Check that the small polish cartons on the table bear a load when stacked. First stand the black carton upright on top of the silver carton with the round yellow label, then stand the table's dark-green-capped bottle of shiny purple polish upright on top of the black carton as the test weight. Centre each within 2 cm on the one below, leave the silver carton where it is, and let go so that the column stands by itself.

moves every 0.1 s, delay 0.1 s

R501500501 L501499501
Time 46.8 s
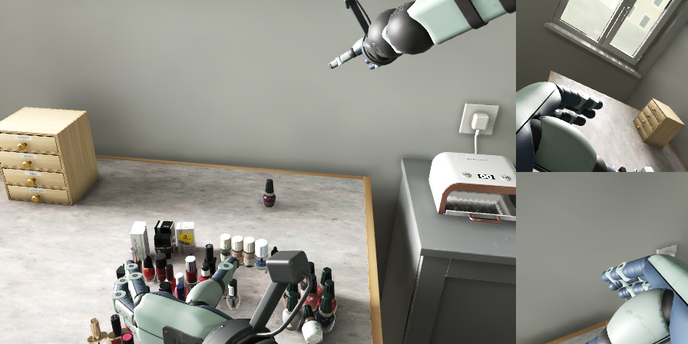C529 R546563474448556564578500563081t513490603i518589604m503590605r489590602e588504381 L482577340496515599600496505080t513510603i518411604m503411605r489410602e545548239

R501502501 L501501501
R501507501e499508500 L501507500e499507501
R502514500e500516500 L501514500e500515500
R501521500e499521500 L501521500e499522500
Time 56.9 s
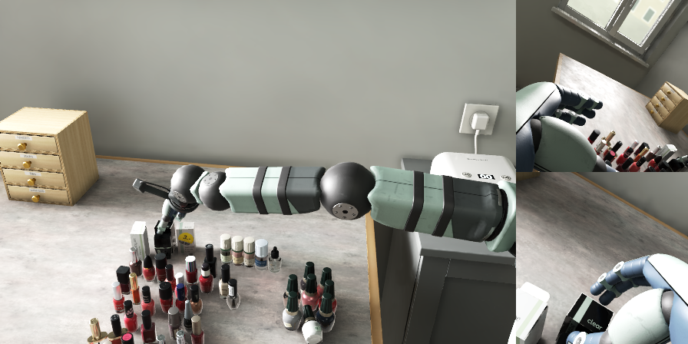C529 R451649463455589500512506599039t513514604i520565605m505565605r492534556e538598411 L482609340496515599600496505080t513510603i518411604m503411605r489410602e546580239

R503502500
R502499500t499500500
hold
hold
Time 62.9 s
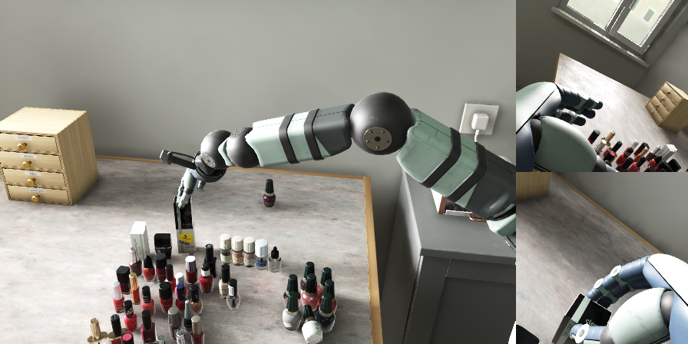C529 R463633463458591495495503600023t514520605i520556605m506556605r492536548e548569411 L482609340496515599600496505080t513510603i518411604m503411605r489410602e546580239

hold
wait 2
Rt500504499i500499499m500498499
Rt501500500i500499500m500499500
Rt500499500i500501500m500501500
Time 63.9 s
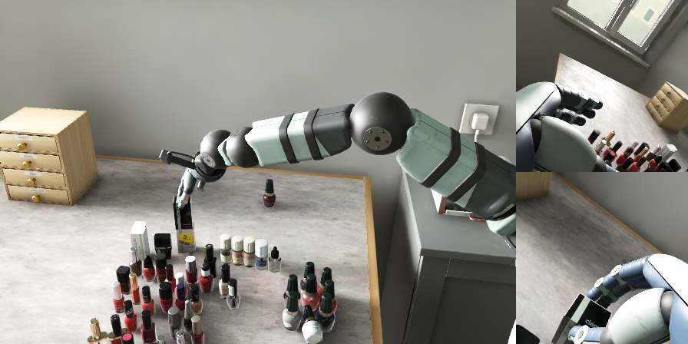C529 R463633463458591495495503600027t514518605i520557605m506558606r492536548e548569411 L482609340496515599600496505080t513510603i518411604m503411605r489410602e546580239

Rt499493500i500508500m500508500r500499503
Rt499495500i500507500r500499504
Ri500505500r500499505
Rr500499504
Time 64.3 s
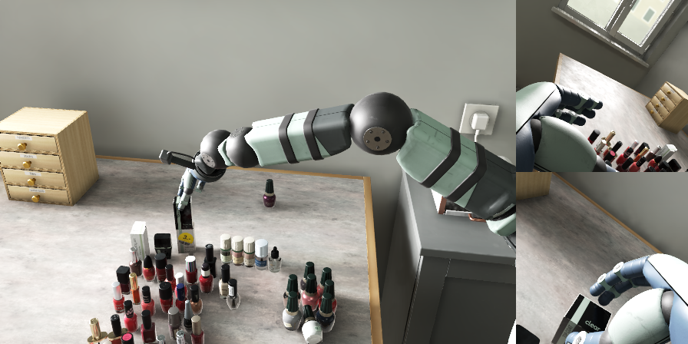C529 R463633463458591495495503600040t513513605i520565605m506565606r492535551e548569411 L482609340496515599600496505080t513510603i518411604m503411605r489410602e546580239

Rr500499503
hold
hold
R501497500
R501494500
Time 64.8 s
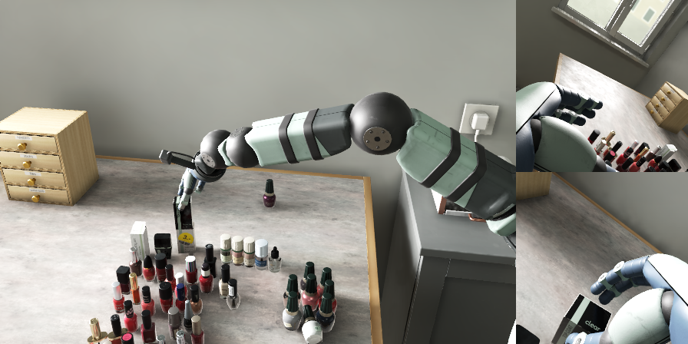C529 R463633463458591495495503600041t513512605i520566605m506566606r492534555e548569411 L482609340496515599600496505080t513510603i518411604m503411605r489410602e546580239

R501488500
R502482500
R502481500
R501486500
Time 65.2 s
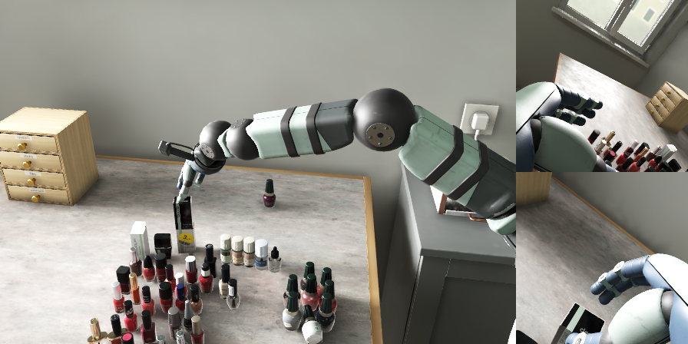C529 R463627463458591495495503600041t513512605i520566605m506566606r492534555e549566410 L482609340496515599600496505080t513510603i518411604m503411605r489410602e546580239

R501492501
R501496501
hold
hold
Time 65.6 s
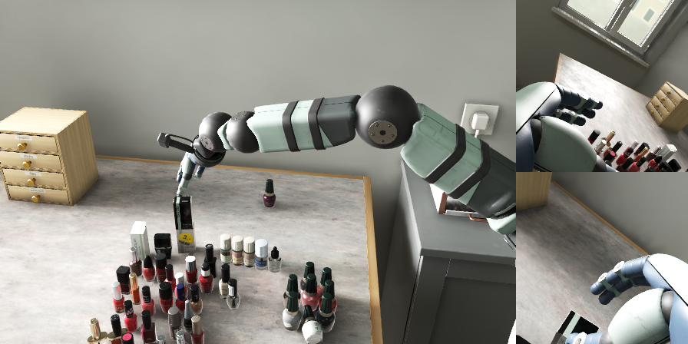C529 R463625463458591495495503600041t513512605i520566605m506566606r492534555e549566410 L482609340496515599600496505080t513510603i518411604m503411605r489410602e546580239

R505499503t500499500i500501500m500501500
R510499507501500500500i500502500m500502500
R519499515
R527499521501499500500i500501500
R535498528502499500500
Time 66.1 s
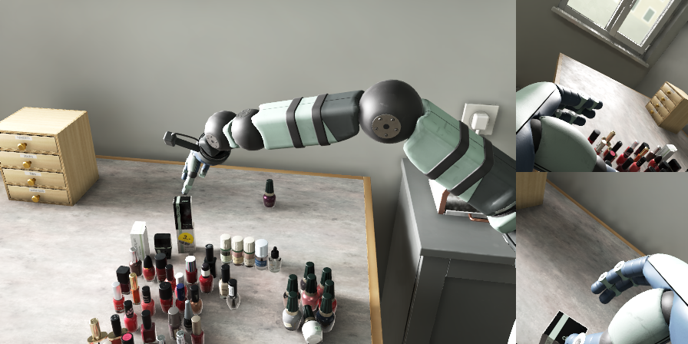C529 R466624466459591496495502600043t513511605i520567605m506567606r492534555e551563412 L482609340496515599600496505080t513510603i518411604m503411605r489410602e546580239

R540499532502499499500
R543501535502499499500
R543502534503499499500
R544503534
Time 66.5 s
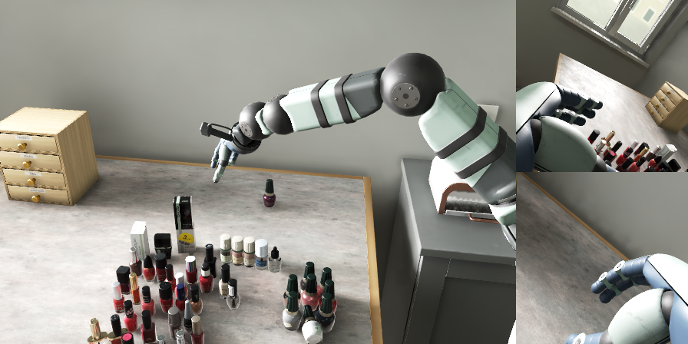C529 R482624479459591498494499600044t513511605i520568605m506568606r492534555e560555418 L482609340496515599600496505080t513510603i518411604m503411605r489410602e546580239

R544503534502499500500
R543503534502499500500
R542504534503499499500
R541509533503499499500
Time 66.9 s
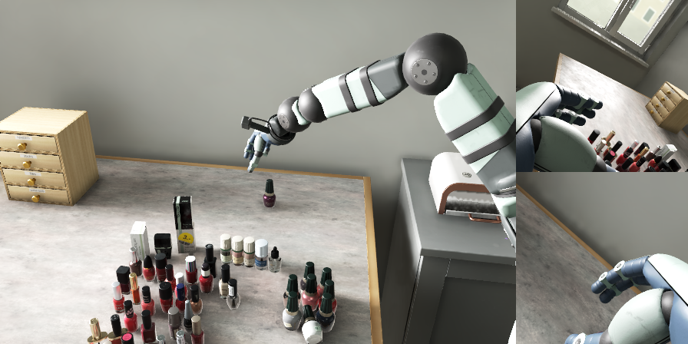C529 R500626493460591501492496600044t513511605i520568605m506568606r492534555e570551426 L482609340496515599600496505080t513510603i518411604m503411605r489410602e546580239

R536516529503499500500
R525524521
R514528514
R505523507
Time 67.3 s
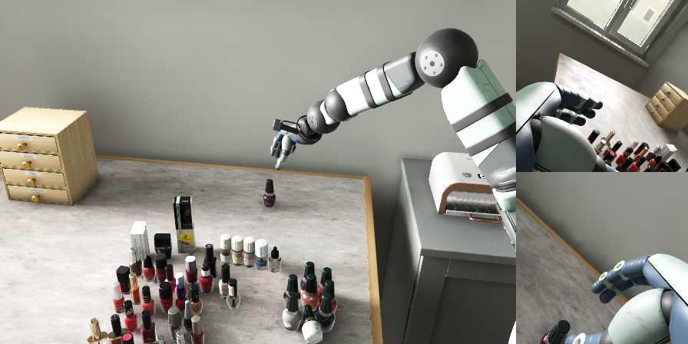C529 R514632505460592504491492599044t513511605i520568605m506568606r492534555e576552435 L482609340496515599600496505080t513510603i518411604m503411605r489410602e546580239

R500515502
hold
hold
R501499499
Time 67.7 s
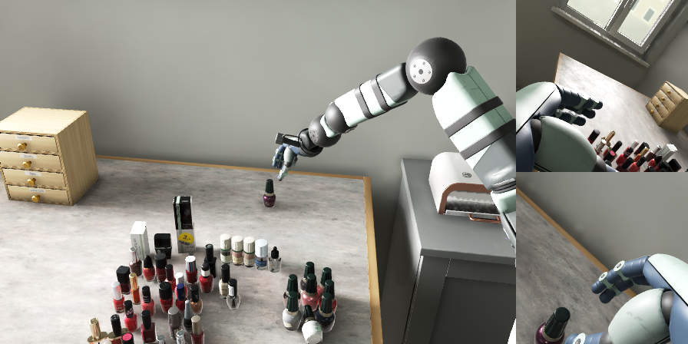C529 R515640507460592504491492599044t513511605i520568605m506568606r492534555e575556438 L482609341496515599600496505080t513510603i518411604m503411605r489410602e546580239

hold
hold
R498503499
R496507499500499499500
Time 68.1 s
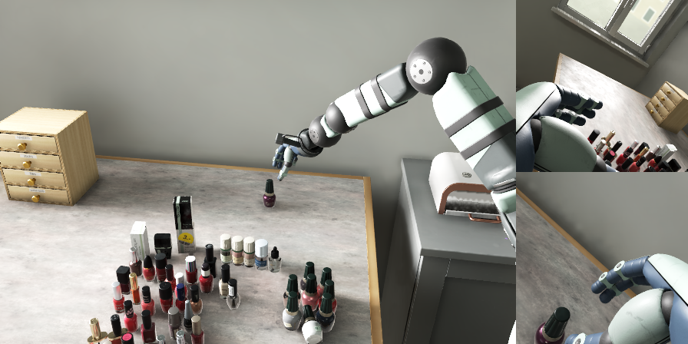C529 R515640507460592504491492599044t513511605i520568605m506568606r492534555e574556438 L482609340496515599600496505080t513510603i518411604m503411605r489410602e546580239

R494512500
R493515500
R494515500
R495513500
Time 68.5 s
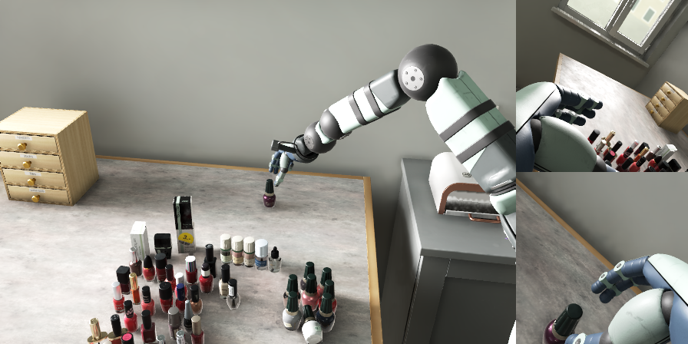C529 R513645507461592503490492599044t513511605i520568605m506568606r492534555e571559439 L482609340496515599600496505080t513510603i518411604m503411605r489410602e546580239

R496511500e489510500
R497509500
hold
R500501499
